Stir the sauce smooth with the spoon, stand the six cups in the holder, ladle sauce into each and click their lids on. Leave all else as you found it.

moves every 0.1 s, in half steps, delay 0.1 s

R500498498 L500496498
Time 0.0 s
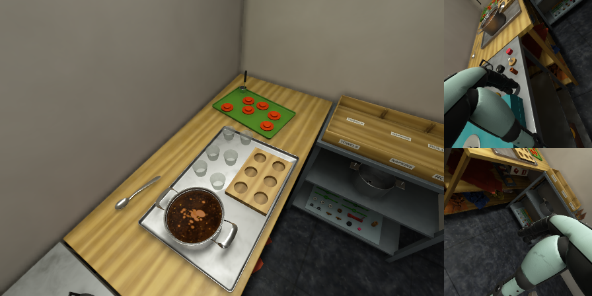C550 R542640105500600500521500598080t513490603i518589604m503590605e590592028 L415655124500600500479500402081t513510603i518411604m503410605e347615061

B501499500
B503498502
B505495504
B508492505
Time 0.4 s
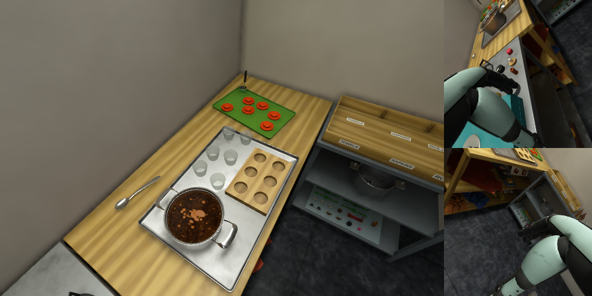C550 R543640106500600500521500598080t513490603i518589604m503590605e591592030 L415655125500600500479500402081t513510603i518411604m503410605e348615062

B511490506
R504498499 B513488508
B516485510
B519483512
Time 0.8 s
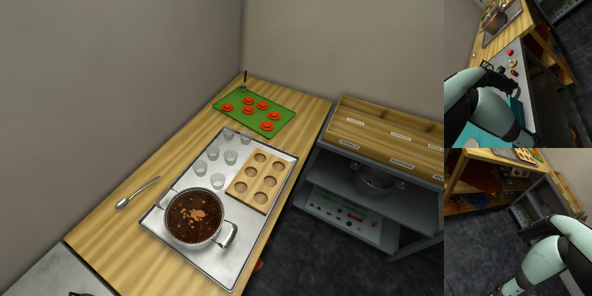C550 R547640114500600500518500598080t513490603i518589604m503590605e597592038 L419655129500600500482500402081t513510603i518411604m503410605e352615064

B521481513
B523478514
B526476516
B528474517
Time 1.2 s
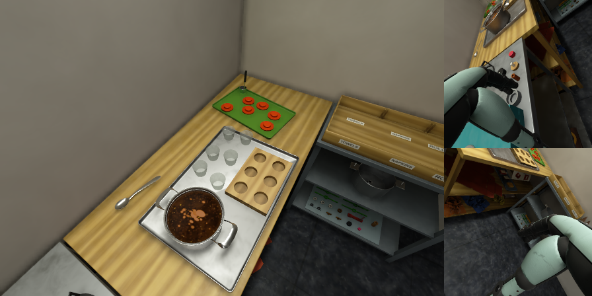C550 R552640124500600500514500599080t513490603i518589604m503590605e606592052 L424655134500600500486500401081t513510603i518411604m503410605e360615067

B531472519
B533470520
B535468521
B537467523
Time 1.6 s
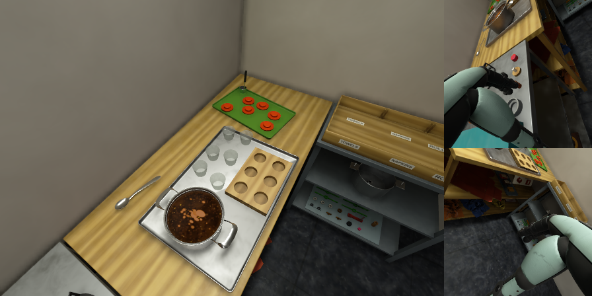C550 R560640141500600500508500600080t513490603i518589604m503590605e618592072 L431655143500600500492500400081t513510603i518411604m503410605e372615072

B539465524
L500498498 B541463525
B543461526
B545460527
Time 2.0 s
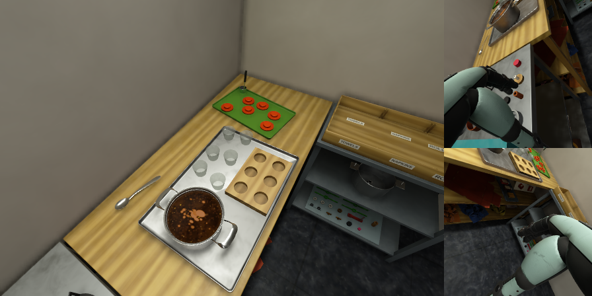C550 R568640166500600500499500600080t513490603i518589604m503590605e630592098 L440655157500600500501500400081t513510603i518411604m503410605e385615079

B546459528
B547458529
B549456530
B551455531
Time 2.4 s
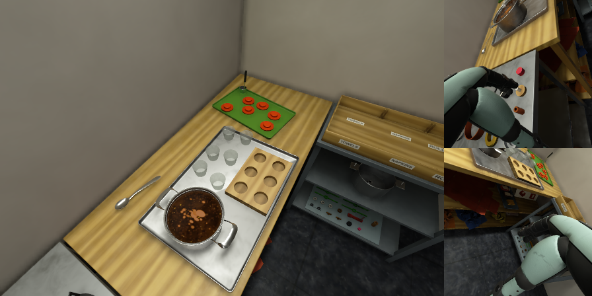C550 R574640188500600500491500600080t513490603i518589604m503590605e643592130 L447655169500600500509500400081t513510603i518411604m503410605e400615089

B552454532
B552453532
B553452532
B554452533
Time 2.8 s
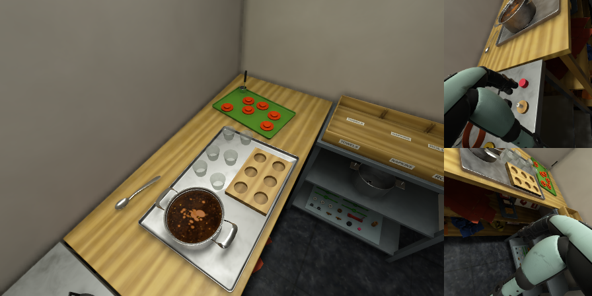C550 R579640218500600500481500598080t513490603i518589604m503590605e653592166 L454655186500600500519500402081t513510603i518411604m503410605e416615101

B555452534
B555451534
B556450534
B556450534
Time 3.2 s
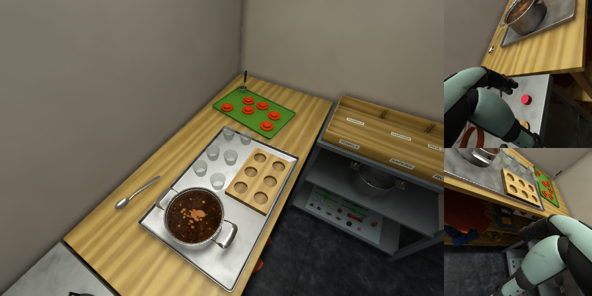C550 R580640248500600500471500596080t513490603i518589604m503590605e659592205 L460655204500600500529500404081t513510603i518411604m503410605e431615115

B556451534
B556451533
B556450534
B555450534
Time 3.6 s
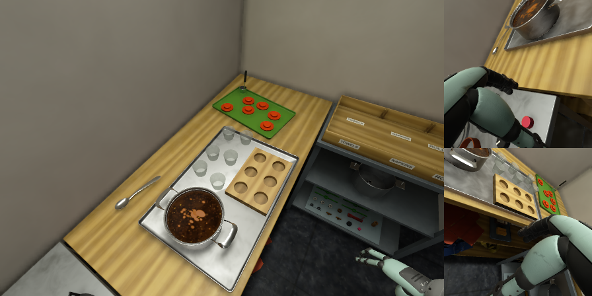C550 R579640280500600500461500592080t513490603i518589604m503590605e662592245 L464655222500600500539500408081t513510603i518411604m503410605e444615132

B555451533
B555452533
B554453533
B553453532
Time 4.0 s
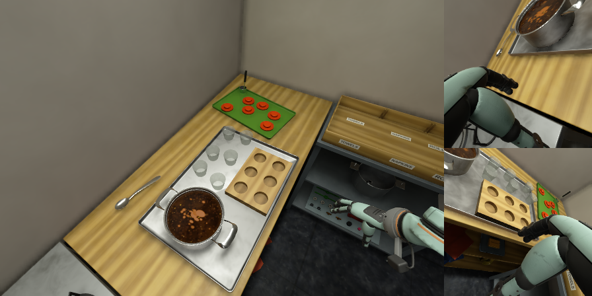C550 R574640310500600500452500588080t513490603i518589604m503590605e661592284 L466655241500600500548500412081t513510603i518411604m503410605e455615149

B551454531
B550455531
B549456530
B549456530
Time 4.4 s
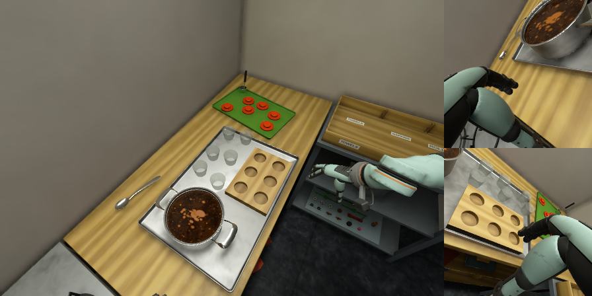C550 R567640337500600500444500583080t513490603i518589604m503590605e656592320 L466655259500600500556500417081t513510603i518411604m503410605e464615166

B547458529
B545460527
B543461526
B542463526
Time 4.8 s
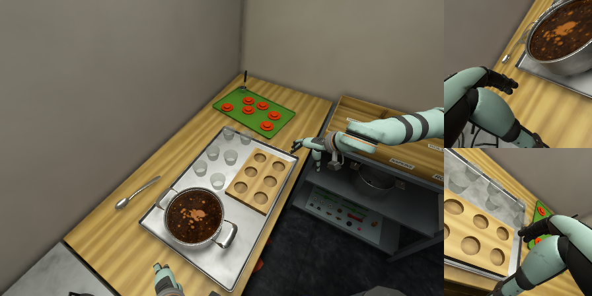C550 R559640362500600500437500577080t513490603i518589604m503590605e648592352 L464655275500600500563500423081t513510603i518411604m503410605e471615182

B540464524
B538466523
B535468522
B533469521
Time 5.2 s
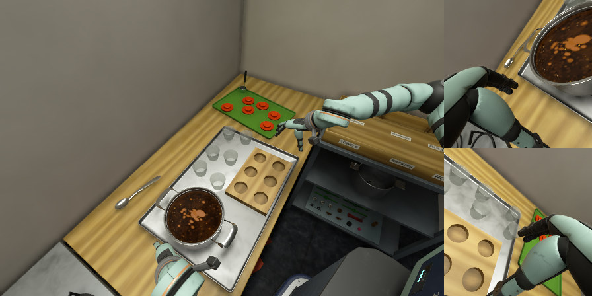C550 R550640381500600500431500573080t513490603i518589604m503590605e640592378 L462655287500600500569500427081t513510603i518411604m503410605e475615195

B532471519
B529474518
B527476517
B524477515
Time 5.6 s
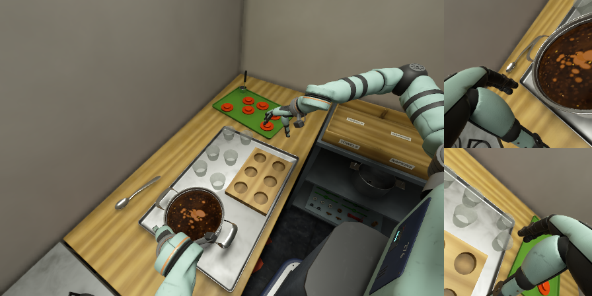C550 R542640396500600500427500569080t513490603i518589604m503590605e632592398 L459655297500600500573500431081t513510603i518411604m503410605e478615206

B522480513
B519482512
B517484511
B514487509
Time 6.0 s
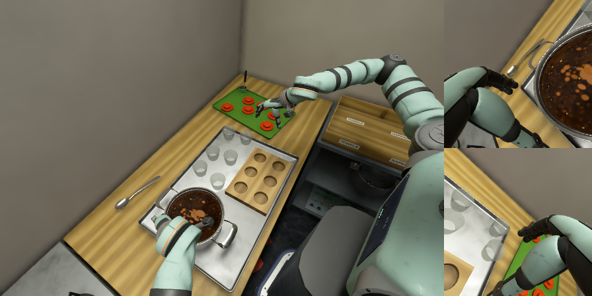C550 R536640406500600500425500566080t513490603i518589604m503590605e626592411 L458655304500600500575500434081t513510603i518411604m503410605e480615213

B512490507
B509492505
B506494504
B503496502
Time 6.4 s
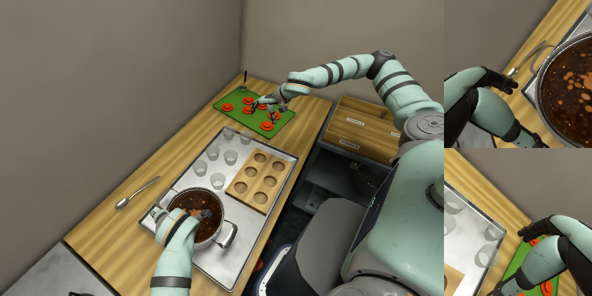C550 R533640410500600500424500564080t513490603i518589604m503590605e623592417 L456655307500600500576500436081t513510603i518411604m503410605e480615217

hold
hold
hold
hold
